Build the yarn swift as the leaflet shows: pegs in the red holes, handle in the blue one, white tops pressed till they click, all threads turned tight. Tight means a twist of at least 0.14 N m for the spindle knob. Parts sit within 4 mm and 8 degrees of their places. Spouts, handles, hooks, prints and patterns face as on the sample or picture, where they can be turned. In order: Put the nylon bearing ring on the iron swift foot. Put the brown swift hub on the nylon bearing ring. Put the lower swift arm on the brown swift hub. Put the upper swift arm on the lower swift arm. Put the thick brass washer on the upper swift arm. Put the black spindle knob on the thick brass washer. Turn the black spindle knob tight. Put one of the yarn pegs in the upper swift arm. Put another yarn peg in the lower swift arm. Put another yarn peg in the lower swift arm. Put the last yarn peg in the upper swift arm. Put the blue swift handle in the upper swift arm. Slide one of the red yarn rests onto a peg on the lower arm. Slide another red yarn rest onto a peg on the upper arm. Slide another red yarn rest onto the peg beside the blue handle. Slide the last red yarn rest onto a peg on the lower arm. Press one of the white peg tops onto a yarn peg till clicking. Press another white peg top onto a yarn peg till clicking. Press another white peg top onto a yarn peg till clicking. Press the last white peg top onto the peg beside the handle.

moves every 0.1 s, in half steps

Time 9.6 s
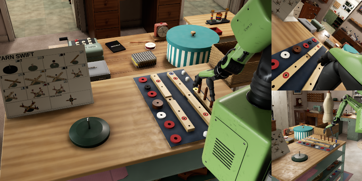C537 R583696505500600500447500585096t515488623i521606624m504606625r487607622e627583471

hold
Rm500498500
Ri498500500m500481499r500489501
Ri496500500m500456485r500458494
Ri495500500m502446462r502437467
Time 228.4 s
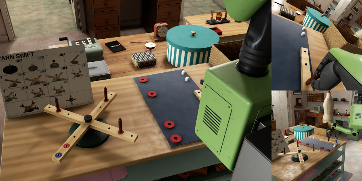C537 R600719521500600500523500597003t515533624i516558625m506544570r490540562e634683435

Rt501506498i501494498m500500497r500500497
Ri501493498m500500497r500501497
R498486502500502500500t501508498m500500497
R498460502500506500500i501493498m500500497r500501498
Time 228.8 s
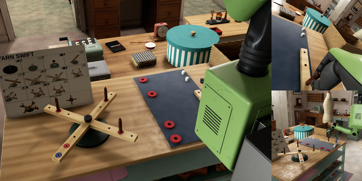C537 R600718522500600500523500597002t515533624i516558625m507544566r490541558e634683436

R500434500498512500500m500500497r500501498
R500416500498516500500i501492497m500501498
R500414500500516500500t500508498i501491497m500501498r500501499
R500426500500514500500t501510497i502490496r500501499
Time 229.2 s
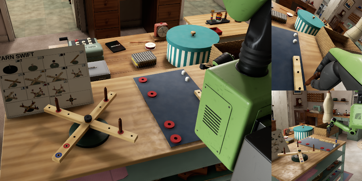C537 R600700522500600500534500594003t515534624i516557625m507545563r490542556e633680442

R500450498500508500500t501512497i502489496
R500478498t501513496i502488496
hold
Ri502487495
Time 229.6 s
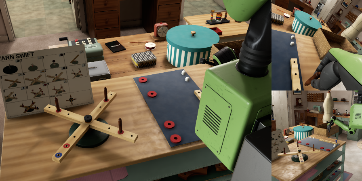C537 R600695521500600500537500593002t515534624i516558625m507545563r490543556e632679445

hold
B500500502
B500500509
R500500500 B500500519
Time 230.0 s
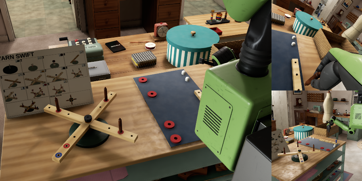C537 R597695522500600500535500594002t515534624i516557625m507545563r490543556e631679446

B500500529
R498500502 B500500538
B500500547
B500500555
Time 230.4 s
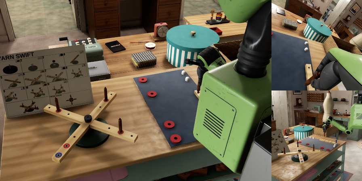C537 R578696523500600500523500597002t515534624i516557625m507545563r490543556e623679452

R498500500 B500500562
B500500567
B500500572
R498498498 B500500576
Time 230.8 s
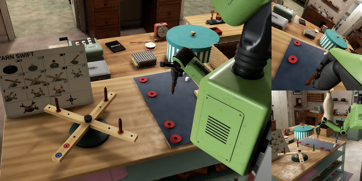C537 R547696520500600500502500600002t515534624i516557625m507545563r490543556e606679459

B500500579
B500500580
B500500580
B500500579
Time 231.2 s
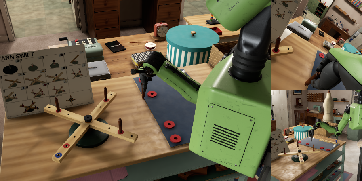C537 R512695508500600500478500598002t515534624i516557625m507545563r490543556e584679463

B500500576
B500500572
R500500500 B500500567
B500500561
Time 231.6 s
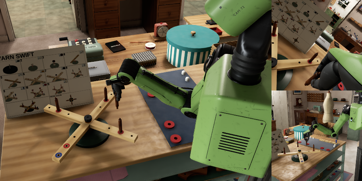C537 R484696491500600500457500591002t515534624i516557625m507545563r490543556e564679462

B500500554
B500500546
B500500538
R502500500 B500500528
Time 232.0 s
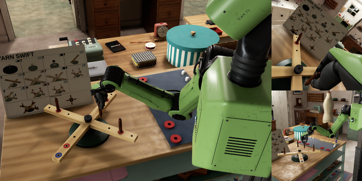C537 R469695477500600500446500584002t515534624i516557625m507545563r490543556e551679459

B500500519
B500500509
R502500500
hold
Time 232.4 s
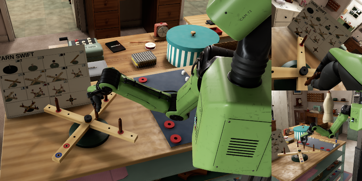C537 R467696475500600500444500583002t515534624i516557625m507545563r490543556e548679458

hold
hold
R486502486498490500500
R470504469498482500500
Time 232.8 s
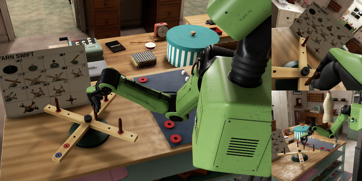C537 R465696473500600499440501580002t515534624i516557625m507545563r490543556e547680458

R460506458496474499500
R453506451498470500500
R451508446498468500500
R451506446498468500500
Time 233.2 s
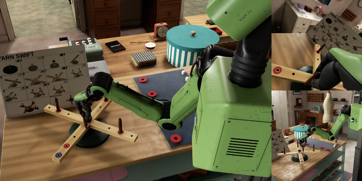C537 R455698462501600498424502565002t515534624i516557625m507545563r490543556e540682449

R453506447500468500500
R454508445500468502500
R454508445500470502500
R454506445502470502500
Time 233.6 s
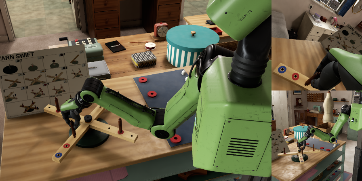C537 R445699451501600499411502545002t515534624i516557625m507545563r490543556e533683439

R461506452502472502500
R469506461502478502500
R483502477502488502500
hold
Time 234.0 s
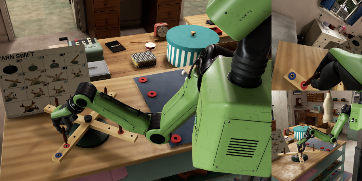C537 R439700444500600500405500533002t515534624i516557625m507545563r490543556e529682432

hold
hold
hold
hold
R498500498
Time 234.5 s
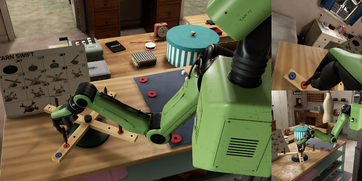C537 R440700444500600500406500533002t515534624i516557625m507545563r490543556e529683432

hold
hold
R500500500500500500500
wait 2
R500506502498506500500
R499514506494510499500
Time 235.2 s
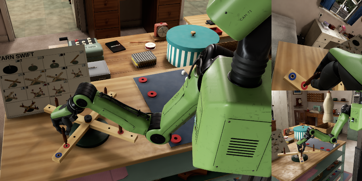C537 R439700444500600499406500534002t515534624i516557625m507545563r490543556e529683432

R499516506496508499500
R499514504498504500500
R500512500500500500500
R498514498502496500500
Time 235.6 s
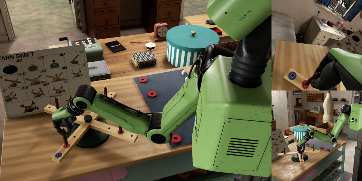C537 R439704445500600497407501537002t515534624i516557625m507545563r490543556e530683433

R497516495506490499500
R497516493507486497500
R499510496505490497500
R500506498502496498500
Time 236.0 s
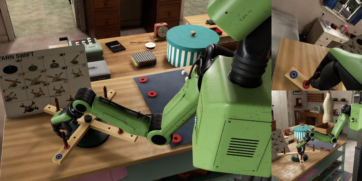C537 R439706444502600501405501530002t515534624i516557625m507545563r490543556e530683432

R500504500
hold
R500504500t501515495i502485495
R500512500t502517494i503484494
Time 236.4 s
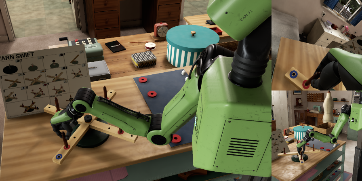C537 R439706444502600501405501530002t515534624i516557625m507545563r490543556e530683432

R500520498500498498500
R500526498i503483493
R500528500
R502524500
